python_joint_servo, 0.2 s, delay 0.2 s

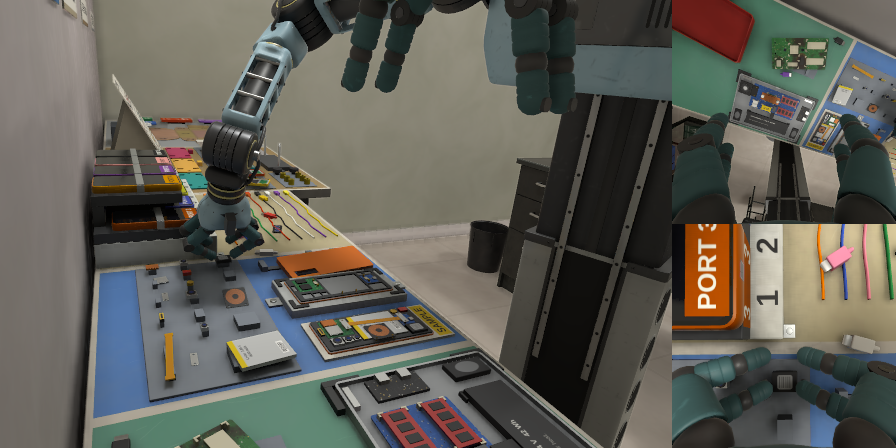R joints 35 77 -80 100 -128 68 58, 308 -486 18, -13 -35 -93, -94 34 0, 21, tips 19 -19 109, 19 19 109, -19 19 109, -19 -19 109. L joints 89 19 -76 93 -90 104 -16, 449 22 350, 0 0 -100, 0 -100 0, 112, tips 19 66 131, 19 -66 131, -19 -66 131, -19 66 131. Torso joints 809. Base. Camera 726 201 356, -68 -66 -32, -71 70 7
right.servo_j([0.617, 1.345, -1.397, 1.738, -2.228, 1.183, 1.009])
right.gripper.move(0.021)
right.move_thumb(0.019, -0.019, 0.109)
right.move_index(0.019, 0.019, 0.109)
right.move_middle(-0.019, 0.019, 0.109)
right.move_ring(-0.019, -0.019, 0.109)
left.servo_j([1.557, 0.334, -1.330, 1.630, -1.572, 1.808, -0.276])
left.gripper.move(0.112)
left.move_thumb(0.019, 0.066, 0.131)
left.move_index(0.019, -0.066, 0.131)
left.move_middle(-0.019, -0.066, 0.131)
left.move_ring(-0.019, 0.066, 0.131)
torso.move(0.809)
base.move(0.000, 0.000, 0.000)

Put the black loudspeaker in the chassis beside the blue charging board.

right.gripper.move(0.011)
right.move_thumb(0.019, -0.014, 0.109)
right.move_index(0.019, 0.014, 0.109)
right.move_middle(-0.019, 0.014, 0.109)
right.move_ring(-0.019, -0.014, 0.109)
